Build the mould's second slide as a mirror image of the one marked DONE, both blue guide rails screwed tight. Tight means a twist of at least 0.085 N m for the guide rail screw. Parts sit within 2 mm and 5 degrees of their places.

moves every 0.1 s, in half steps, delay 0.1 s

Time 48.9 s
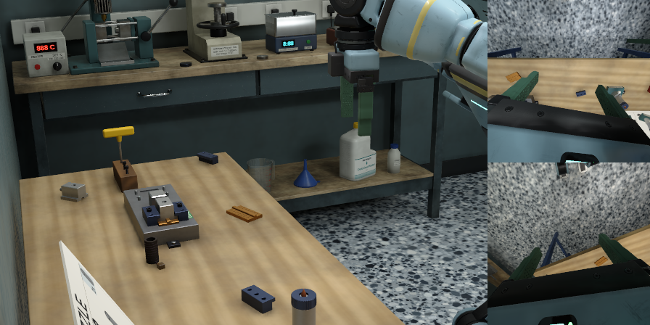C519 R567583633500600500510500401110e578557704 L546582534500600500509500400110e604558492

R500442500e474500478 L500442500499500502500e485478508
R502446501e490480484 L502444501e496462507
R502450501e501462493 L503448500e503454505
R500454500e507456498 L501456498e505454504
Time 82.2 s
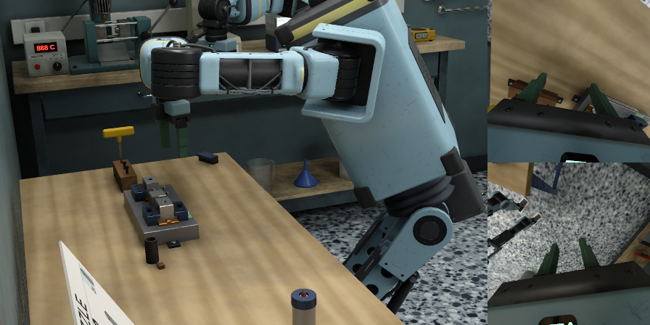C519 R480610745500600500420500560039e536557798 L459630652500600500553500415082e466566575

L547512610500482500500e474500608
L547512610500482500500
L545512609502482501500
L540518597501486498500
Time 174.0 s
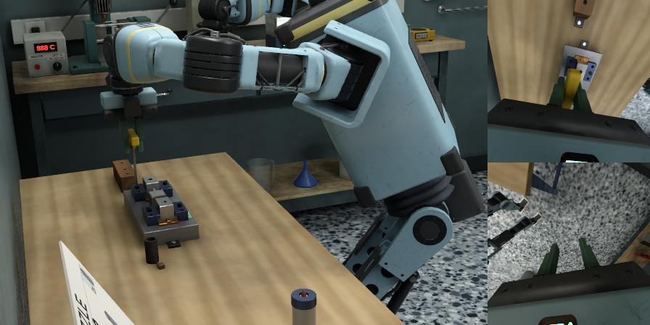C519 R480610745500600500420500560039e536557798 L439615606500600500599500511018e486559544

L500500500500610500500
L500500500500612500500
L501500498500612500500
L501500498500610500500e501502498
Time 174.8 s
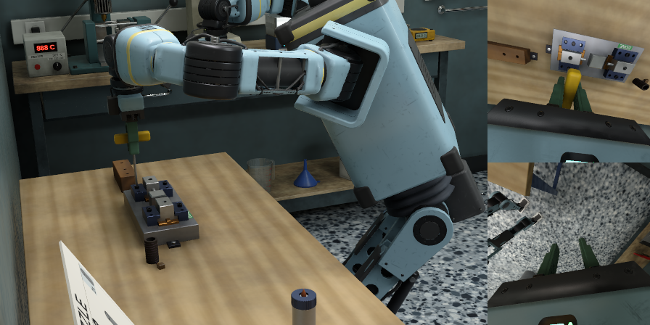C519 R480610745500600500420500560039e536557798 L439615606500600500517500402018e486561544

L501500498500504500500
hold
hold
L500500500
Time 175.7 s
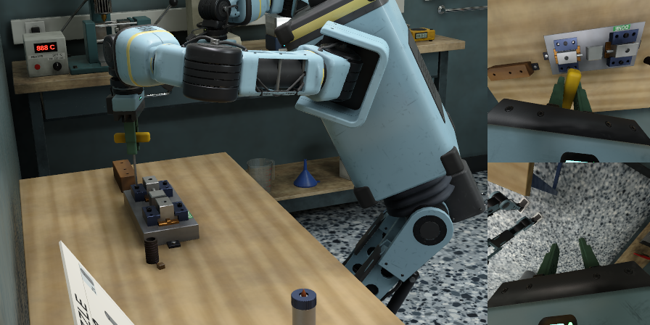C519 R480610745500600500420500560039e536557798 L439615606500600500485500401018e486561544

hold
hold
hold
L500500500500540500500
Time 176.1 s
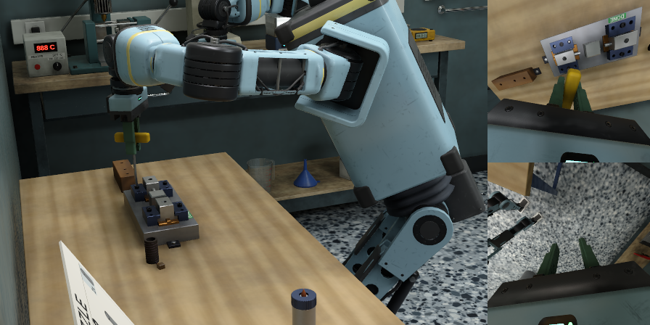C519 R480611745500600500420500560039e536557798 L439615606500600500481500402018e486561544

L500500500500572500500
L501500498500556500500
hold
hold
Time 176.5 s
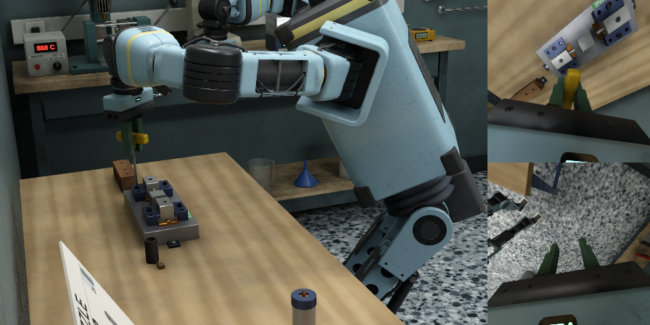C519 R480610745500600500420500560039e536557798 L439615606500600501449500414018e486562544

L500500500
L500500500500508500500
L500500500500538500500e500492503
L500500500499566502500
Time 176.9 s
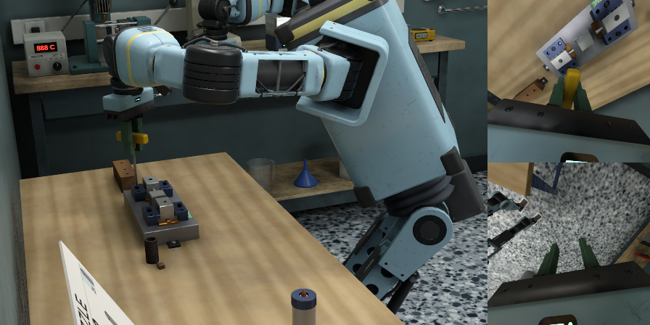C519 R480610745500600500420500560039e536557798 L439615606500600501440501420018e486561544

L500500500499552502500
L500500500500522500505
hold
L501500498500504500500
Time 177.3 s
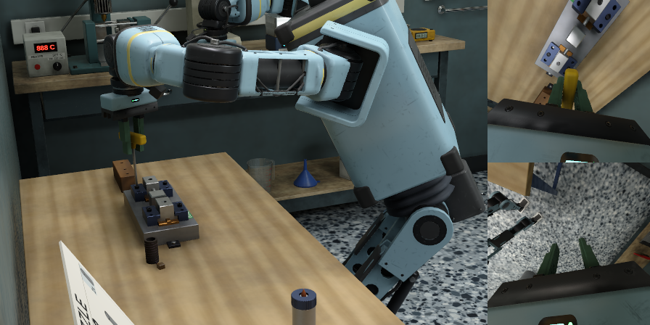C519 R480610745500600500420500560039e536557798 L439615606500600500424500435020e486561544

hold
hold
L500500500
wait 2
L500500500500492500500
L500500500500482500500
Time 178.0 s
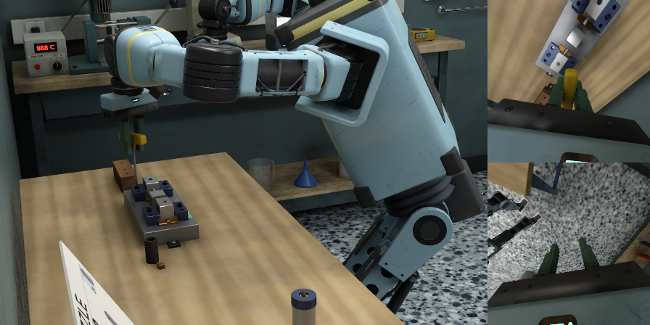C519 R480610745500600500420500560039e536557798 L439615606500600500424500434020e486561544

L500500500500478500500
L500500500500480500500
L500500500500488500505
hold
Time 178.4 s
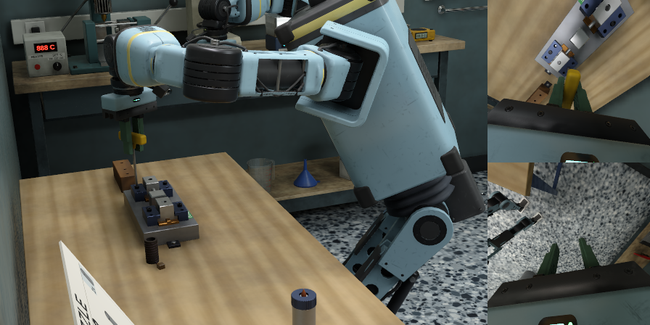C519 R480610745500600500420500560039e536557798 L439615606500600500435500424018e486561544

L500500500500498500505
L500498500
L500492500
L499484502500498500500
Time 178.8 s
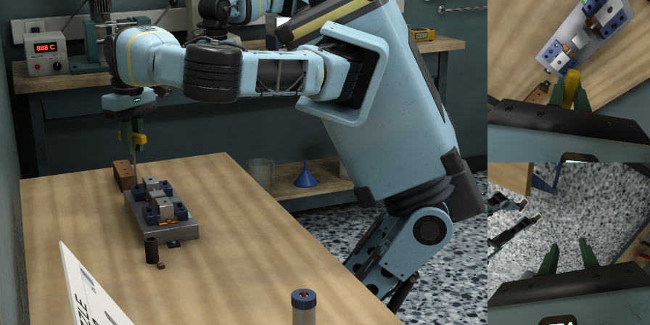C519 R480610745500600500420500560039e536557798 L439615606500600500436500423018e486561544

L496472507500482500500
L494466516500464500500
L491474529500440500500e486476522
L488490538500422500500
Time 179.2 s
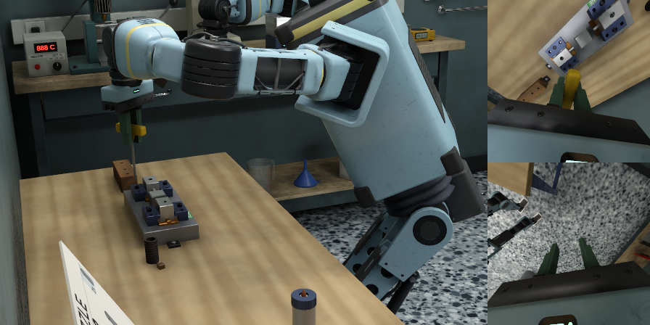C519 R480610745500600500420500560039e536557798 L438609608500600500451500413018e484558547

L487500542500414500500
L487506542501412498500
L486504541502412501500e478488534
L486504541502412501500e480484535
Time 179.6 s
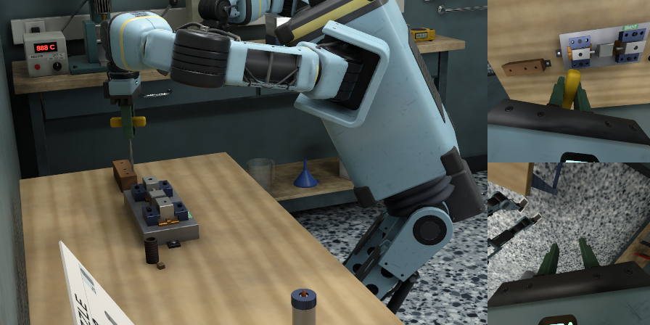C519 R480611745500600500420500560039e536557798 L435609617500600500513500401018e479556554

L488504540500410500500e480488535
L487504542500410500500e481486537
L487504542500412500500
L487504542503412500500
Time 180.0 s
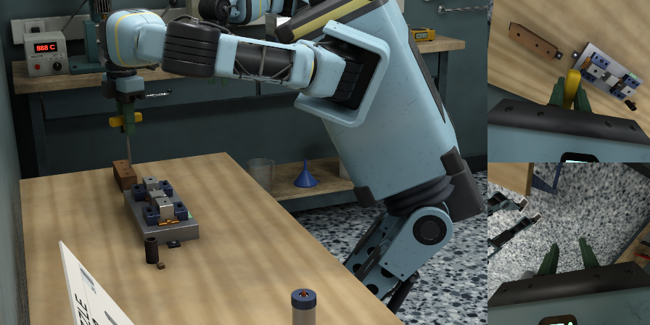C519 R480611745500600500420500560039e536557798 L432610626500600499571500429018e474553562

L487502542502410501500
L487504539500410500500
L487504539500412500500e487486539
L487504542500410500500e487486542
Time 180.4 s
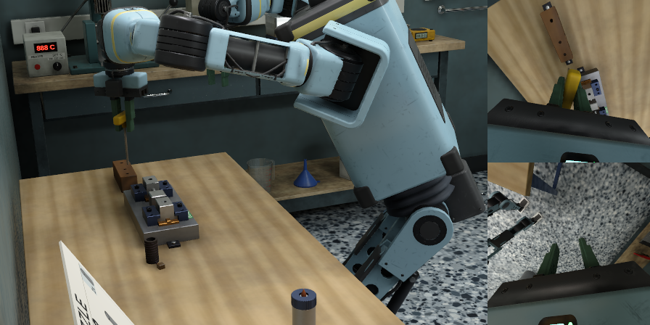C519 R480610745500600500420500560039e536557798 L430611635500600500599500487018e471551570

L487502542500410500500e490484542
L486504541500412500500
L486502541502412501500
L487500542502412501500
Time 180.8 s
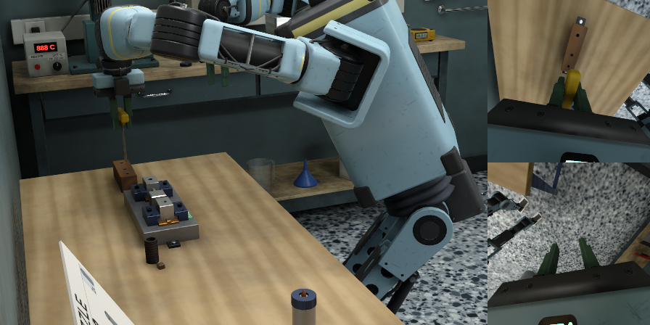C519 R480611745500600500420500560039e536557798 L427612644500600500586500551018e468549580

L488500540500410500500
L487500542500410500500e493488550
L487500542500410500500e496486550
L488498540500412500500
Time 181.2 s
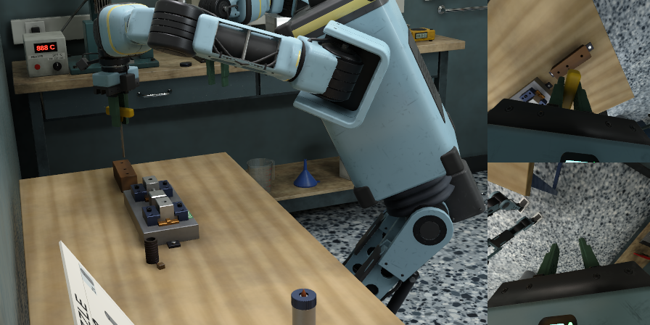C519 R480611745500600500420500560039e536557798 L424612652500600500537500593018e467547590

L487500539500414500500
L487502536500420500500
L492512525500444500500
L497522513502468501500
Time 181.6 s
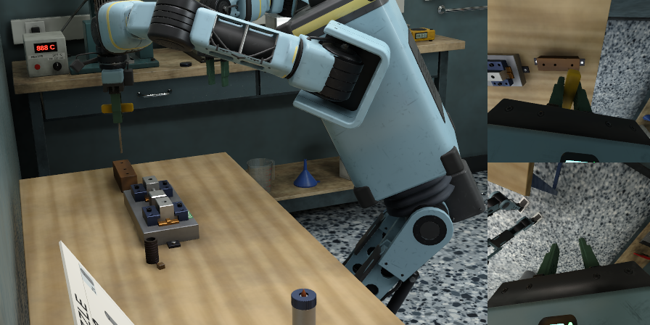C519 R480610745500600500420500560039e536557798 L421612661500600499478500597018e466547599

L500524506
L500518503500496500500
L500510500
hold
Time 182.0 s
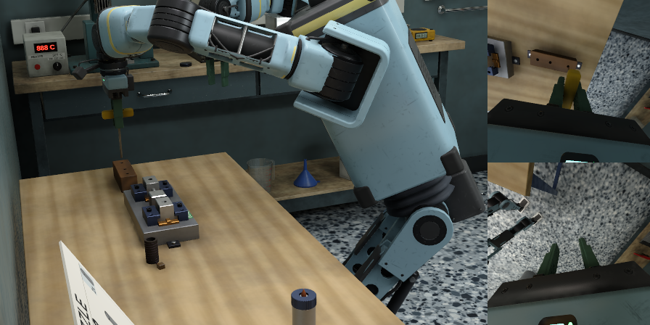C519 R480610745500600500420500560039e536557798 L421616662500600500469500595018e466548599

hold
hold
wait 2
L498506499
L498512496
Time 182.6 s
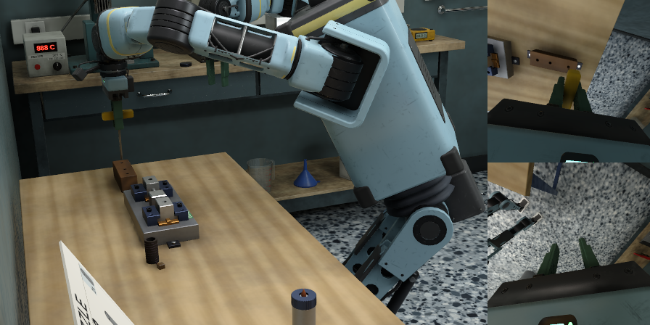C519 R480610745500600500420500560039e536557798 L421617662500600500469500595018e466548599

L498516496
L498516499
L500518500
L500522500
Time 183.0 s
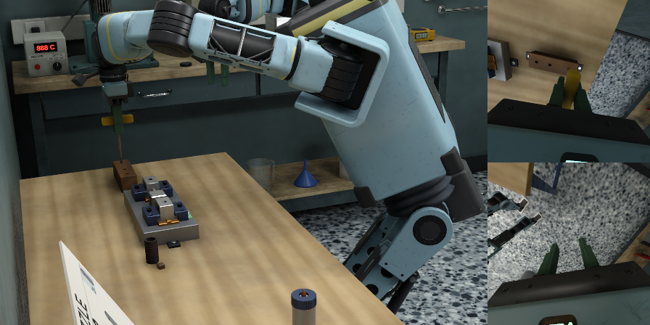C519 R480610745500600500420500560039e536557798 L421621661500600500469500595018e465550599

L500526500
L500528500
L500524500
L500516500
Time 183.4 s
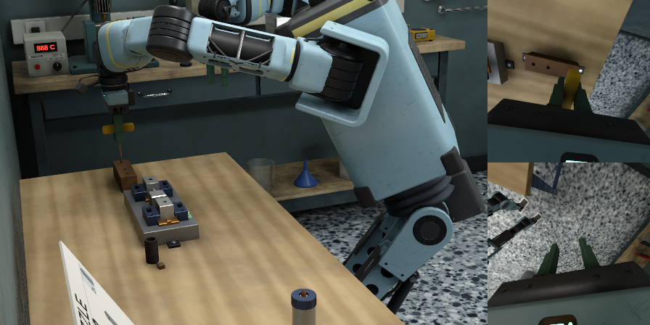C519 R480610745500600500420500560039e536557798 L421626661500600500469500595018e464553599

L500508500
hold
hold
L500500500500500500511
hold
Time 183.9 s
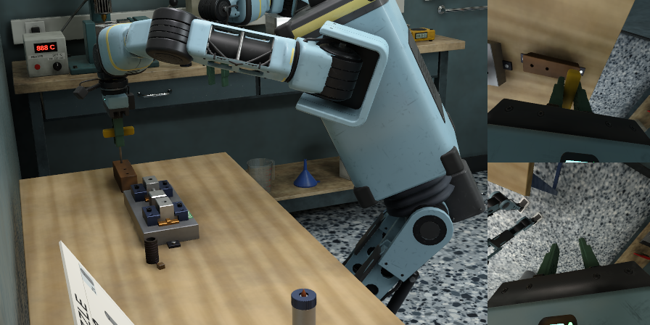C519 R480610745500600500420500560039e536557798 L421627661500600500469500595018e464553599

hold
hold
L500498500
L500484500
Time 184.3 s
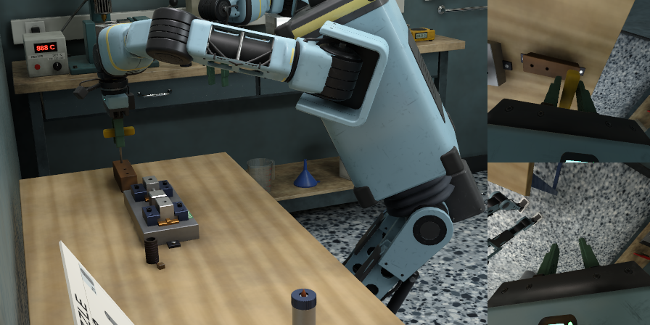C519 R480610745500600500420500560039e536557798 L421627661500600500469500595029e464553599

L500466500e507476501
L500448500
L502440501
L510444498
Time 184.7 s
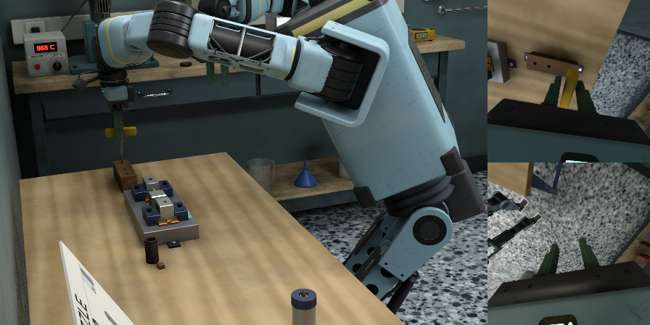C519 R480610745500600500420500560039e536557798 L421619661500600500469500595029e466548599

L522452496
L535464494
L540478490
L534488492
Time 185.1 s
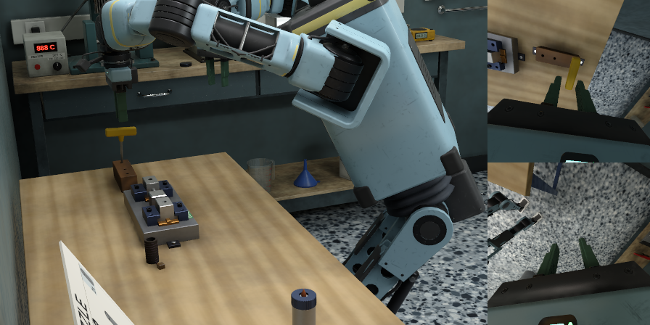C519 R480610745500600500420500560039e536557798 L426610660500600500469500595029e468542595

L522492496501500498500
L513496498
hold
L500500500
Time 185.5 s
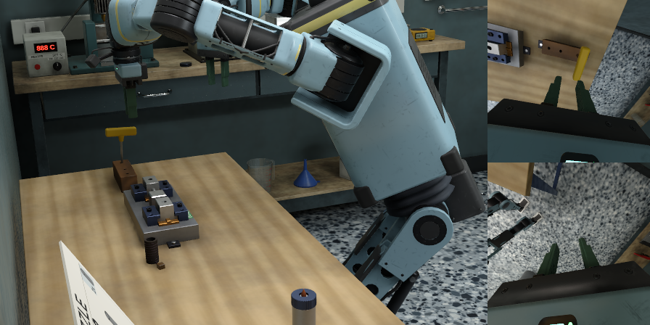C519 R480610745500600500420500560039e536557798 L431609659500600500469500595029e469541592

hold
hold
hold
hold
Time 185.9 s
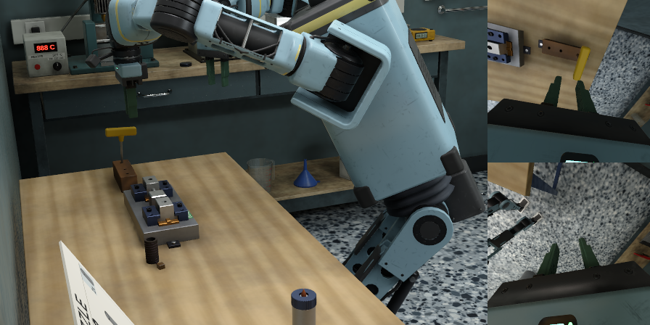C519 R480610745500600500420500560039e536557798 L431609659500600500469500595029e469541592

hold
hold
hold
hold
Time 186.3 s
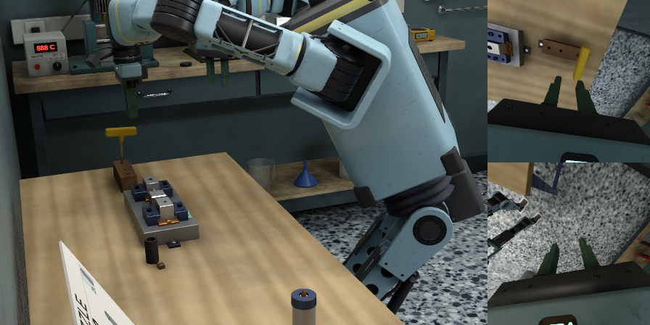C519 R480610745500600500420500560039e536557798 L431609659500600500469500595029e469541592

done
